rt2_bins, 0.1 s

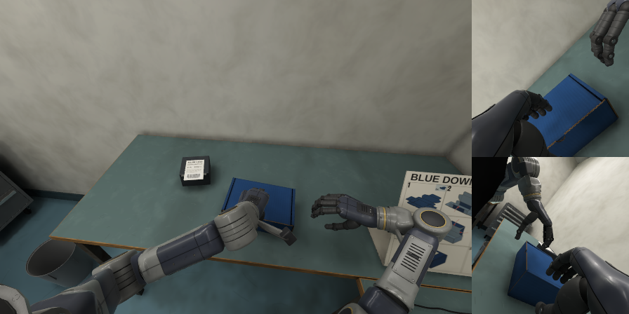R 460 -215 113, 18 56 -81, 25 77 59, 45, tips 15 17 125, 21 76 126, 4 76 125, -12 77 121, -27 79 109. L 457 -25 118, 21 -6 -97, -94 26 -22, 79, tips 15 0 124, 21 -93 126, 4 -93 126, -12 -95 122, -27 -94 107. Base. Camera 117 9 646, 75 8 -66, 11 -99 0

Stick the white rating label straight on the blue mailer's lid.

0 128 128 128 128 128 128 136 128 128 128 128 128 128 128 128 128 128 128 128 128 128 128 128 128 128 128 128 128 47 128 130 128 126 126 128 128 138 126 128 135 128 128 130 129 128 128 128
